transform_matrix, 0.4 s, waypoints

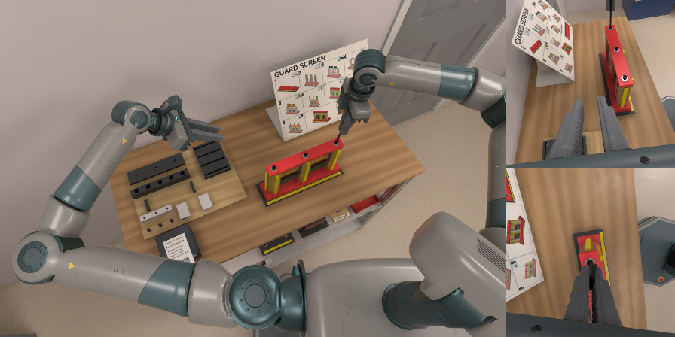R 588 -37 276, -1 1 -100, -99 -10 0, 5. L 523 360 353, 29 -64 -71, -91 -41 0, 22. Base. Camera 24 229 1084, 46 3 -89, 1 -100 -3
right matrix: 0.104 -0.995 -0.005 0.588 -0.995 -0.104 0.005 -0.037 -0.006 0.005 -1.000 0.276; gripper: 0.005
left matrix: 0.290 -0.912 0.291 0.523 -0.645 -0.411 -0.645 0.360 0.707 0.000 -0.707 0.353; gripper: 0.022
base: 0.000 0.000 0.000

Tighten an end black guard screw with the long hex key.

right matrix: -0.366 -0.931 0.002 0.587 -0.931 0.366 0.001 -0.037 -0.002 -0.002 -1.000 0.272; gripper: 0.000
left matrix: 0.290 -0.912 0.291 0.524 -0.645 -0.411 -0.644 0.360 0.707 -0.001 -0.708 0.352
